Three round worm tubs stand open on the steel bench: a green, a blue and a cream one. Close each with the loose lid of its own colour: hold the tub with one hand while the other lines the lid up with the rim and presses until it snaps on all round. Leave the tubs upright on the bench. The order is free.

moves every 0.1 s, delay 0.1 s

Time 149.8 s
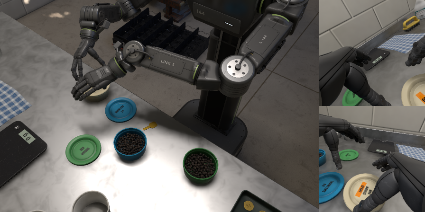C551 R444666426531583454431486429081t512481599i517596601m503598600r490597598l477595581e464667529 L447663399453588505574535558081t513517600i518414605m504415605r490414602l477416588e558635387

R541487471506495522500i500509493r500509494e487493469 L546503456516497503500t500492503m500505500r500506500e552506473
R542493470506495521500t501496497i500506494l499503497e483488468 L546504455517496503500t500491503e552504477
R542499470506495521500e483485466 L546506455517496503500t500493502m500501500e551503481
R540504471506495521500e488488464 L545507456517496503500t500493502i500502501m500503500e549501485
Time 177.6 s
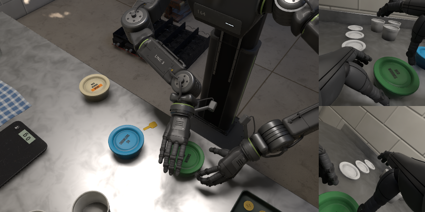C551 R512661344495589454477455414081t513469589i518610590m503611591r489611588l474606569e477631450 L536674347435567535547500588081t512510604i518414605m504411605r489410602l477412586e642625385

R481473533 L526465506
R484477528 L521469506
R488481520 L515476504
R492485513 L509482503
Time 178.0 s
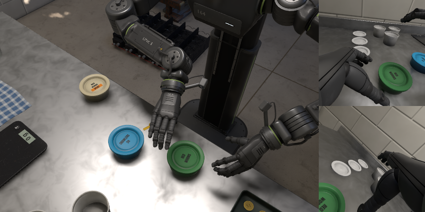C551 R506651356495589454477454414081t513469589i518610590m503611591r489611588l474606569e467627457 L545661348435567535547500588081t512510603i518414605m504411605r489410602l477412586e649619390

R496490507 L504490502
hold
hold
hold
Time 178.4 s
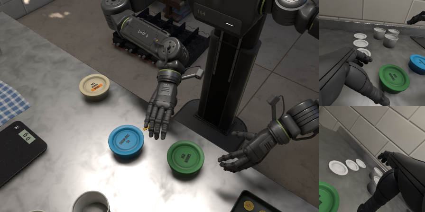C551 R505648357495589455477455414081t513469589i518610590m503611591r489611588l474606569e466626457 L546659348435567535547500588081t512510603i518414605m504411605r489410602l477412586e650618391

L500499502
hold
hold
hold
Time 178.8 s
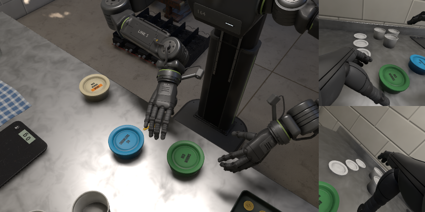C551 R505648357495589455477455414081t513469589i518610590m503611591r489611588l474606569e466626457 L546659348435567535547500588081t512510603i518414605m504411605r489410602l477412586e651618391

hold
hold
hold
hold
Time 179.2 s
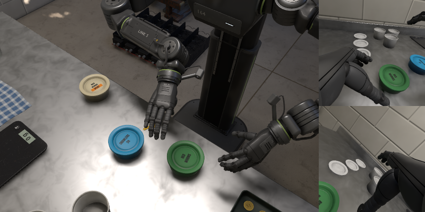C551 R505648357495589455477455414081t513469589i518610590m503611591r489611588l474606569e466626457 L546659348435567535547500588081t512510603i518414605m504411605r489410602l477412586e651618391

done
